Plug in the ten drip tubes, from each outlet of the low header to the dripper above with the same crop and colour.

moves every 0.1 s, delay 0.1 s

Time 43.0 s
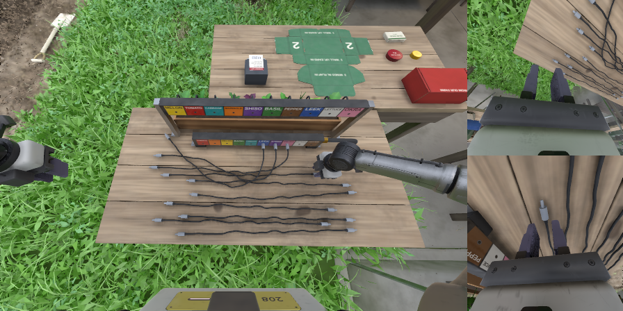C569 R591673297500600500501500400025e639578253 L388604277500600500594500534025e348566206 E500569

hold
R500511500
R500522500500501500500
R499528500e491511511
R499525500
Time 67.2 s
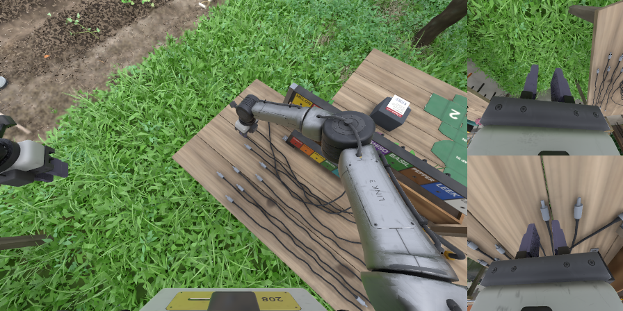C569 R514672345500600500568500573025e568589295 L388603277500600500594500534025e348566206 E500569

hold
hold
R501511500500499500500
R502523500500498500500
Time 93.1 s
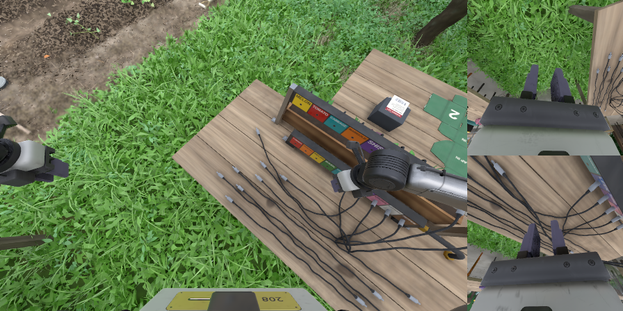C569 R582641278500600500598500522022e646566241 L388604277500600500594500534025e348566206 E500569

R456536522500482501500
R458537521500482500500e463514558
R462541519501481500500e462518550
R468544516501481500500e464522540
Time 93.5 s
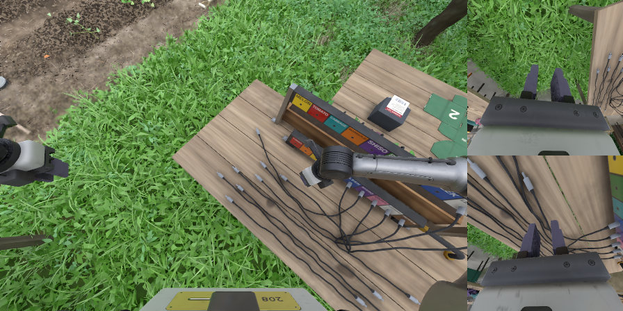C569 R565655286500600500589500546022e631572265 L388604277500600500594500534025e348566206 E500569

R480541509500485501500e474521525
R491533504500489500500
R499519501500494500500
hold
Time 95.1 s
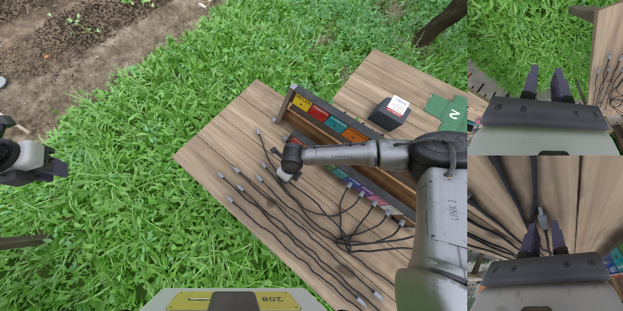C569 R559680291517597481574500567022e612587279 L388604277500600500594500534025e348566206 E500569

hold
R501502500500500500478
hold
hold
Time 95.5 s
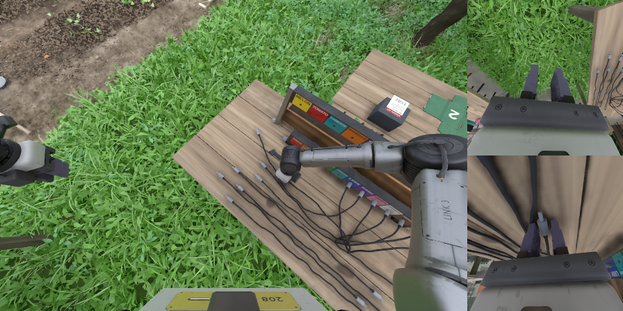C569 R559682290517597481574501567021e612587279 L388604277500600500594500534025e348566206 E500569

hold
hold
R502501500501501499500
hold
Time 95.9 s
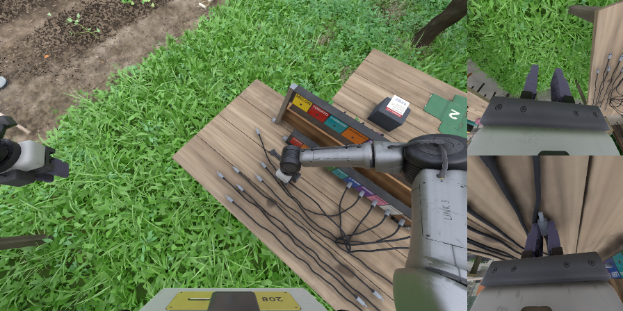C569 R559682290516597480574501568012e612587279 L388604277500600500594500534025e348566206 E500569

R502502501
hold
hold
R501490502
R502477503501502499500
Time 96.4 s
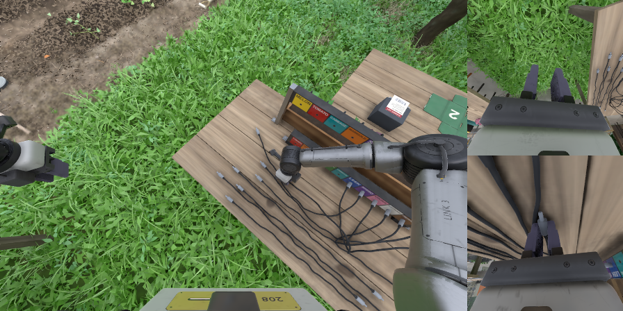C569 R559682290517597481574501567012e613587279 L388604277500600500594500534025e348566206 E500569

R509463499501508501500
R519456493502514502500e533472479
R528453488502518502500e539470470
R531454486502519501500
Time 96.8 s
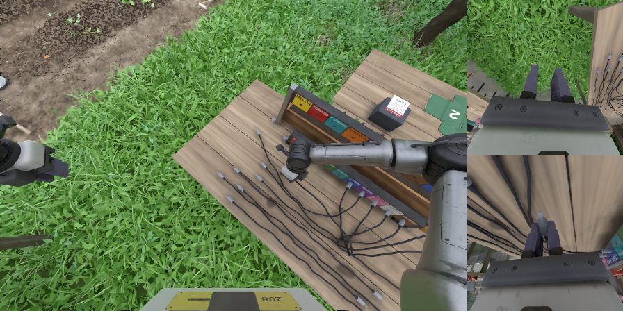C569 R564666289513597481582500557012e624576271 L388604277500600500594500534025e348566206 E500569

R531456485503520502500
R532458485503520502500
R534460483503520501500
R536463482503520500500
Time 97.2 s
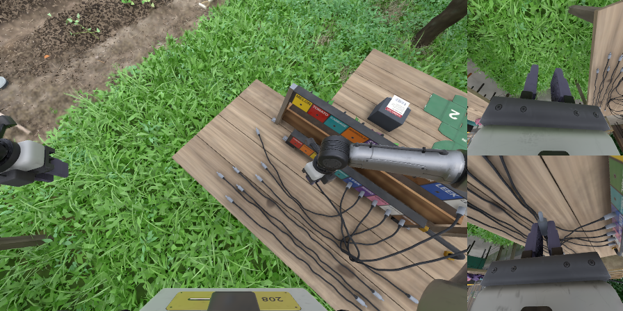C569 R577648283505598483595500531012e641568251 L388604277500600500594500534025e348566206 E500569

R538468480503520501500
R540471478503520501500
R542475476503520500500
R543478475503519499500
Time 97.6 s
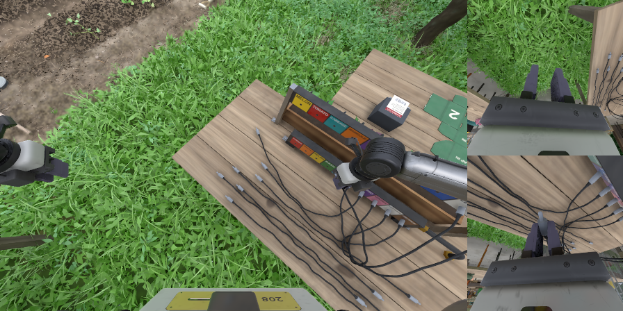C569 R593635274500599487600501503012e651566223 L388604277500600500594500534025e348566206 E500569

R545482473503519499500
R546483472503520499500e501514425
R546484472503520499500
R546486475503520499500
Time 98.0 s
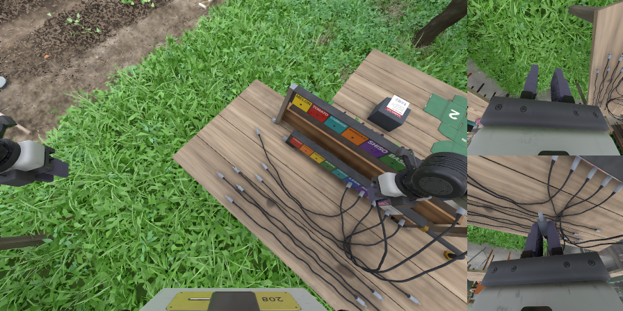C569 R611627263498600492597500475012e652571193 L388604277500600500594500534025e348566206 E500569

R547490477503519498500
R548494479503519498500e487511455
R549503485503519498500e488512467
R549511493503519498500
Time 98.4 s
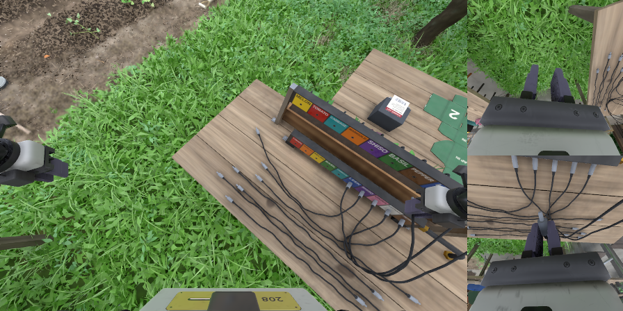C569 R631623254498600497586501449012e647576174 L388604277500600500594500534025e348566206 E500569

R544516505502514498500
R537518513501509498500
R528516518501505499500
R519512518e506500518
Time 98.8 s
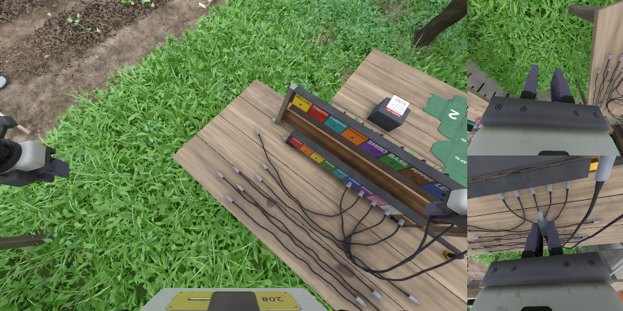C569 R648630256500600500575500434012e648576176 L388604277500600500594500534025e348566206 E500569

R509507512
hold
hold
hold
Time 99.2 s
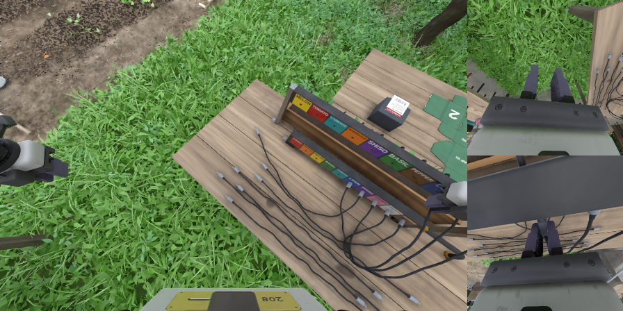C569 R652632260500600500575501434012e649576179 L388604277500600500594500534025e348566206 E500569

hold
hold
R499500500
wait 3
R501500502500500499500
R502500504501500498500
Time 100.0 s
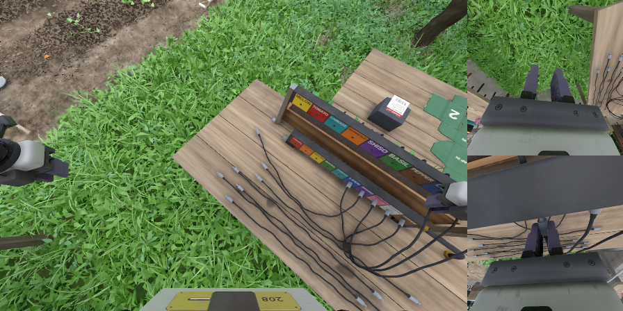C569 R651632260500600501575501434012e649576179 L388604277500600500594500534025e348566206 E500569

R504499505
R505499506
R507499508
R509500511
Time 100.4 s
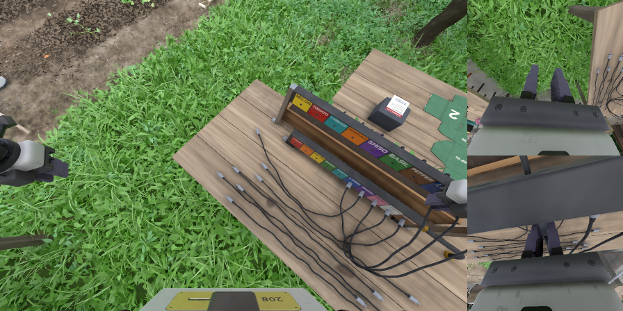C569 R653632262501600501575500434012e649575181 L388604277500600500594500534025e348566206 E500569

R511499513
R513496516502499499500
R514495516
R515495517
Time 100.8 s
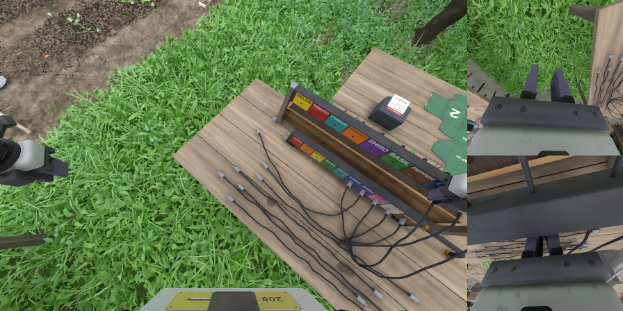C569 R655632265500600500576500434012e651574186 L387604277500600500594500534025e348566207 E500569

R515495517
R512494513
R505496506
R499499499503501497500
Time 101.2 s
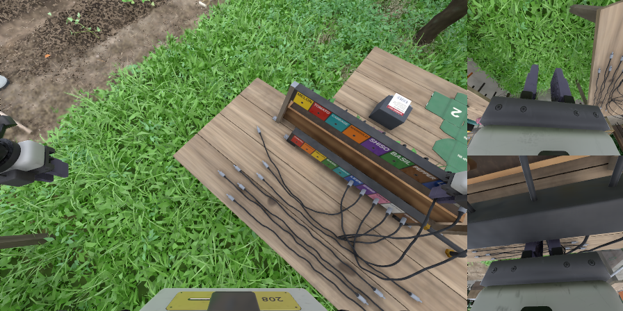C569 R656632266499600499575500434012e651573186 L387603277500600500594500534025e348566207 E500569

R497499498
hold
hold
R498498499501499500513
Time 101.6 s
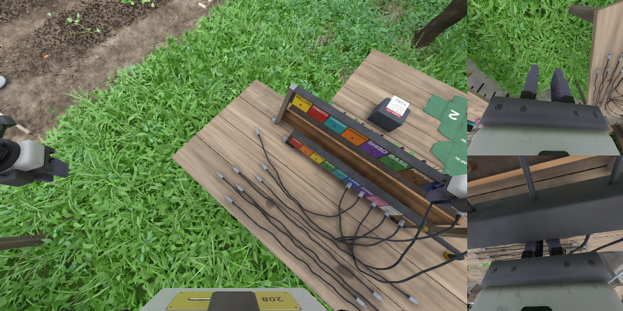C569 R656632265501600501575500434012e650574184 L388604277500600500594500534025e348566206 E500569

hold
hold
R497498498500500500500
hold
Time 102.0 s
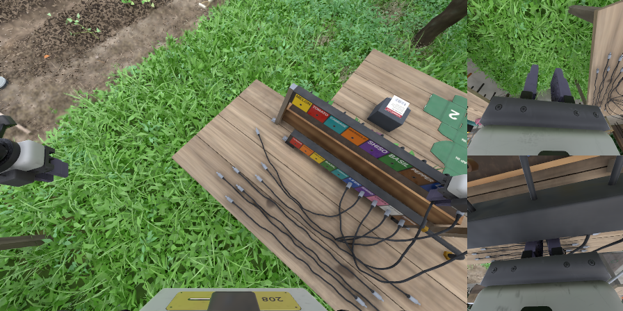C569 R655632265501600501575500434018e650574183 L388604277500600500594500534025e348566206 E500569

hold
hold
hold
hold
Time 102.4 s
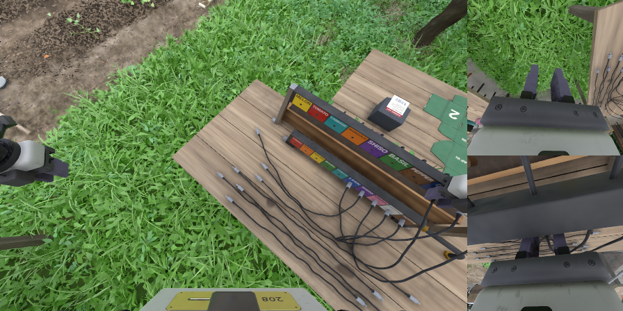C569 R655632265501600501575500434025e650574183 L388604277500600500594500534025e348566206 E500569

hold
R496490496e498505494
R490480490
R478475484499498501500
R466477484498495501500
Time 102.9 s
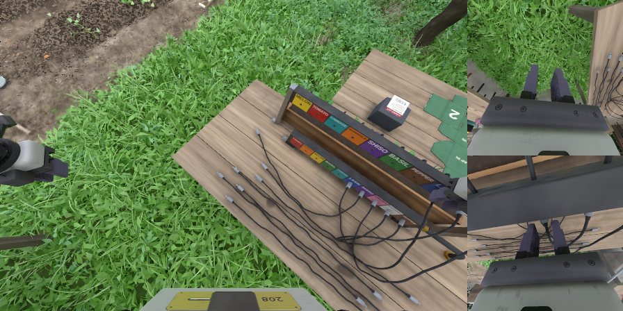C569 R651625261501600501576500435025e649575179 L388604277500600500594500534025e348566206 E500569

R455485497499491501500e500500500
R448493511499487501500e505499519
R445498521500485501500
R445500522500484500500
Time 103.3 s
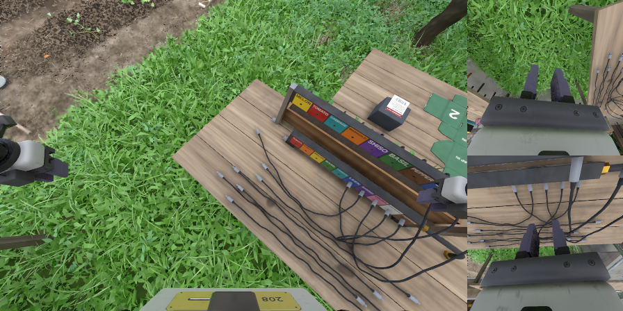C569 R631621263500600500585500448025e650574184 L388604277500600500594500534025e348566206 E500569

R446501522500485500500
R446501522499485501500
R446502522500484501500
R447505522500484501500
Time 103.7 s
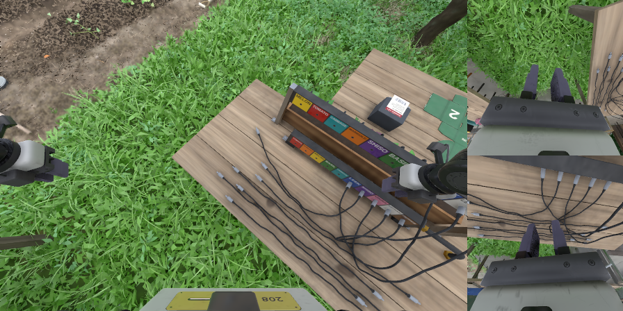C569 R608621272500600500595500468025e653568204 L388604277500600500594500534025e348566206 E500569

R447509522500484500500
R448513522500484500500
R449517522500484501500e484489566
R451521521500484501500e480491565
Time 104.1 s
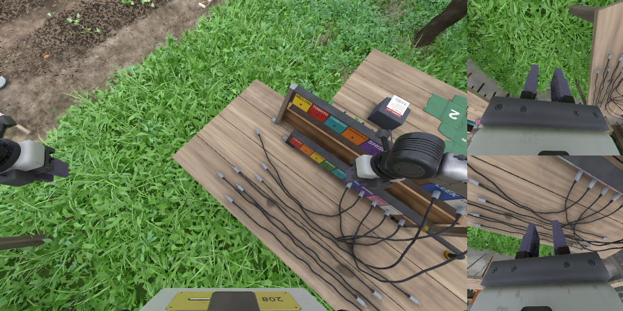C569 R587627281500600500600500490025e649564231 L388604277500600500594500534025e348566206 E500569

R454525521501485500500e475497563
R455529520500485500500e470503561
R456531520500485501500
R456531520500484501500
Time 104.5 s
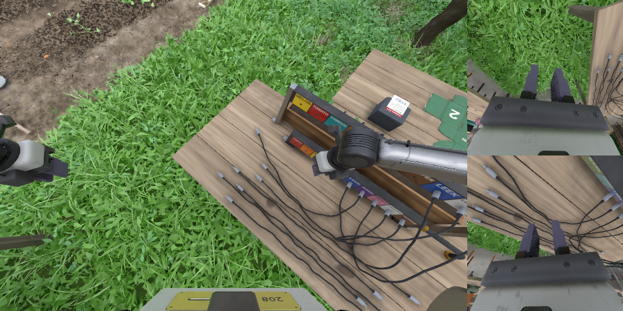C569 R568638290500600500599500512025e637564257 L388603277500600500594500534025e348566206 E500569

R456531520500484500500
R456531520501485500500
R457533520501485501500e457517540
R459535519500484501500
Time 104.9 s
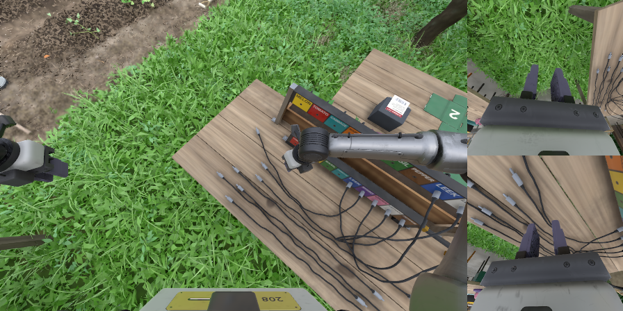C569 R550651298500600500594500534025e620571275 L388603277500600500594500534025e348566206 E500569

R464539517500483500500
R470543513500484500500
R483540507501487500500
R494532503501490500500
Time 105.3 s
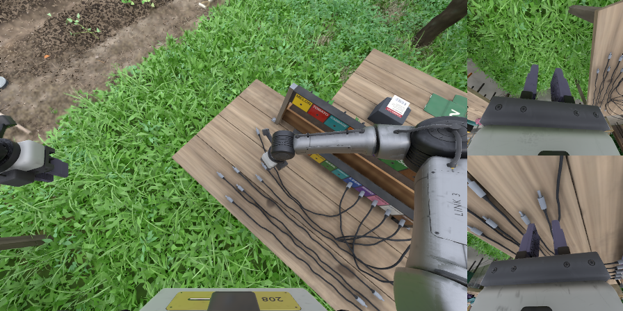C569 R537668303500600500584500554025e606581285 L388604277500600500594500534025e348566206 E500569

R501517501
R501506501
hold
hold
hold
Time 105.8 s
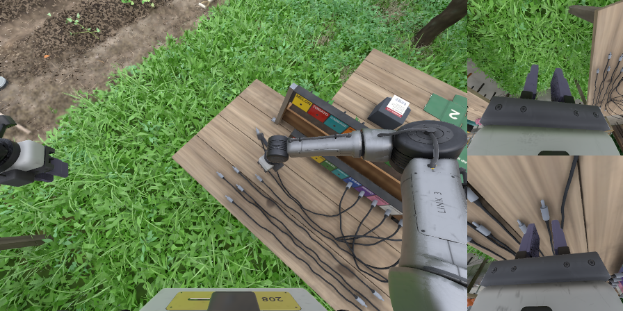C569 R537673304500600500582500558025e604584285 L388604277500600500594500534025e348566206 E500569

hold
R501499500
hold
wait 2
R501507500500499500500
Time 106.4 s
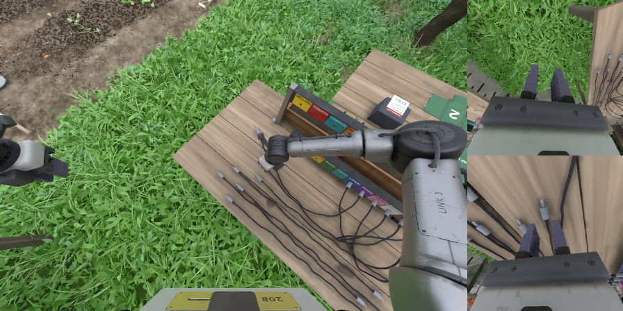C569 R537672304500600500582500557025e605584285 L388604277500600500594500534025e348566206 E500569

R501514500e496505501
R501520499500499500500
R500521500
R500520500
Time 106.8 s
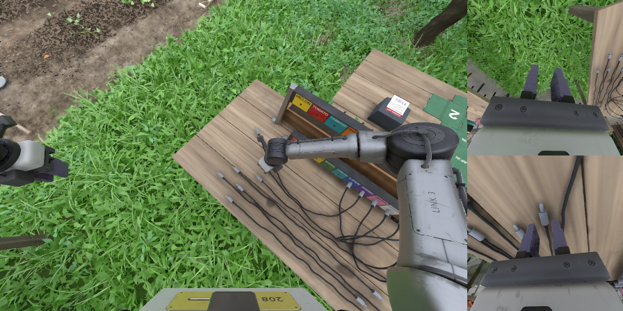C569 R538680304500600500581500559025e603587285 L388604277500600500594500534025e348566206 E500569

R500516500
R500509501
R500504500
hold
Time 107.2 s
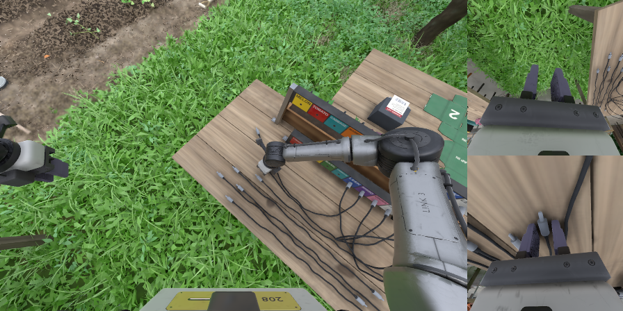C569 R538684304500600500581500559025e601590285 L388604277500600500594500534025e348566206 E500569

R500500500500500500475
hold
hold
hold
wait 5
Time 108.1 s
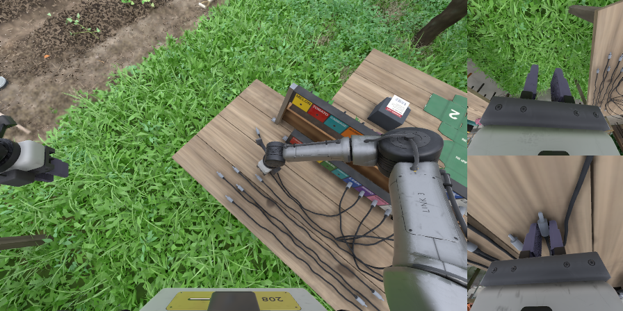C569 R538684304500600500581500559013e601590285 L388604277500600500594500534025e348566206 E500569

hold
hold
hold
R501488500
R504475499500501500500
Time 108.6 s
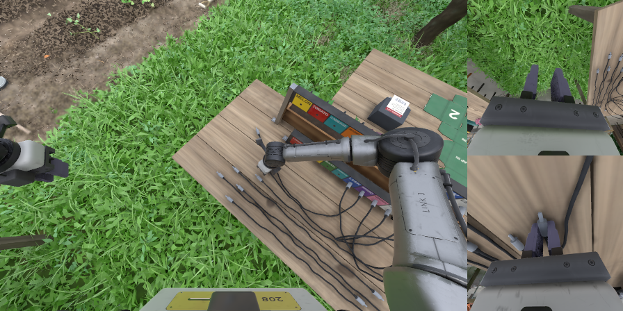C569 R538683304500600500581500559012e602589285 L388604277500600500594500534025e348566206 E500569

R514462496500506500500e522475494
R523456492500512500500e531470488
R531454488499516500500e537470481
R533454487499518500500e540472475
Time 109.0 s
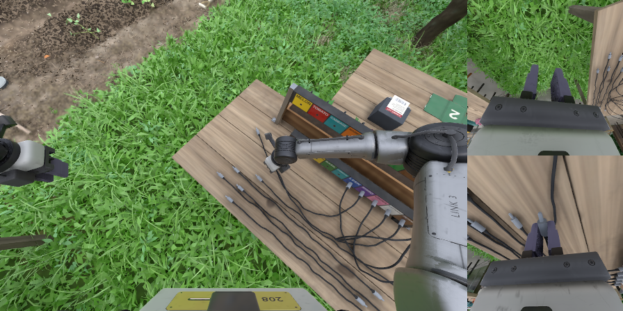C569 R546665301500600501589500546012e614578280 L388604277500600500594500534025e348566206 E500569

R534455487499518500500e539474471
R535456486500518500500e538475467
R537459485500518500500e538478462
R540462482499518500500e537482457
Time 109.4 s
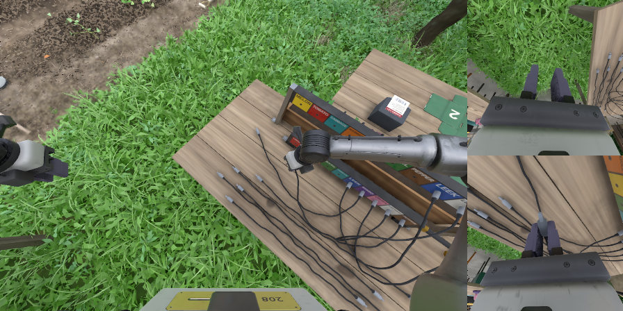C569 R561647295500600501598500522012e630568266 L388603277500600500594500534025e348566206 E500569

R542466480499519500500e536484450
R544470478500519500500
R546474476500519499500
R547478474499518499500
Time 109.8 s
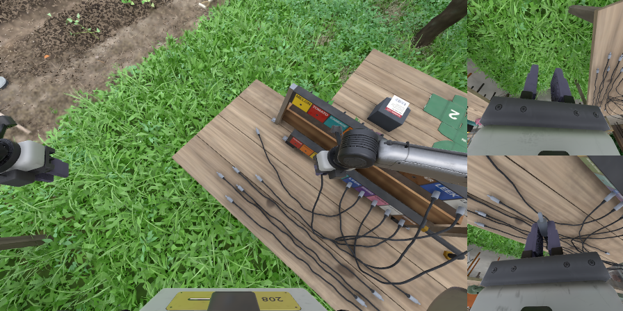C569 R579634286500600501600500495012e644564244 L388604277500600500594500534025e348566206 E500569

R547481474499518500500
R548483473500518500500
R549485473500518500500
R550486473500518500500
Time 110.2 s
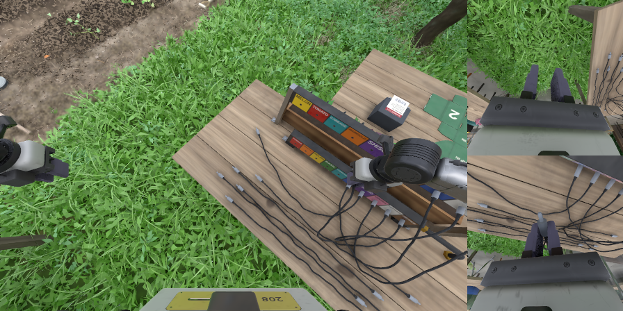C569 R598627275499600501595501469012e652567215 L388604277500600500594500534025e348566206 E500569

R551489475499518499500e501515436
R552493478499519499500e497516443
R552503485499519500500e495513456
R551513492500517500500e495507470
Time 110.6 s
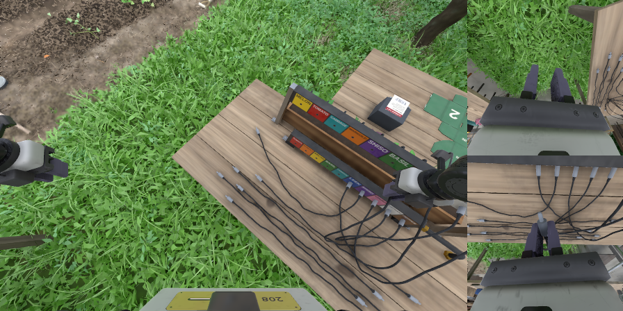C569 R620624266499600500584501445012e652572191 L388604277500600500594500534025e348566206 E500569

R545518504500513499500e498503490
R537518512500509499500
R527515518
R519512517
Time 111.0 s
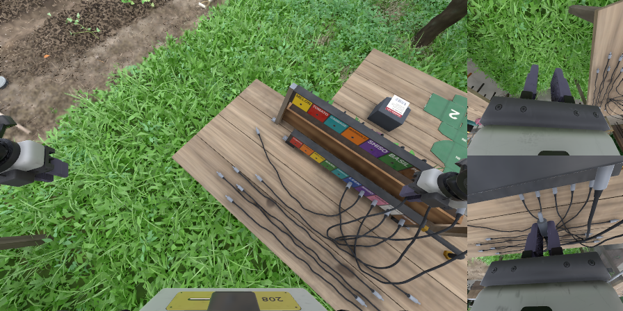C569 R636631269499600500575500434012e651573190 L388604277500600500594500534025e348566206 E500569

R510507511
R503503505
hold
hold
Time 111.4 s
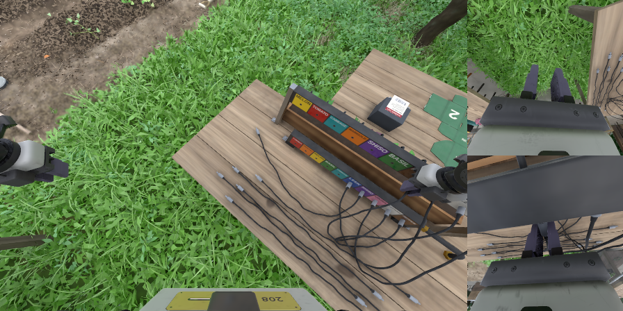C569 R638633272500600500575500434012e652572193 L388604277500600500594500534025e348566206 E500569

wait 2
R502499502
R505498506
R508498509
R510499511
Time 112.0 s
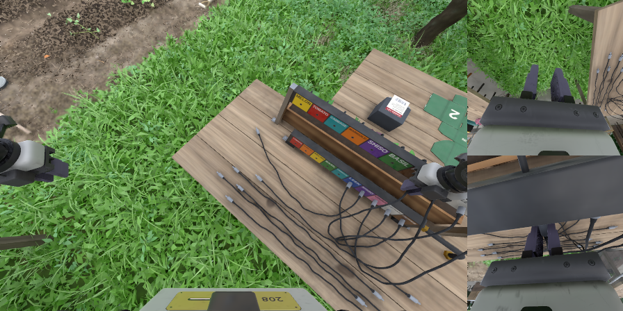C569 R639632274500600500575500434012e652571195 L388604277500600500594500534025e348566206 E500569

R511498513
R513496516502500498500
R514495516
R514495516
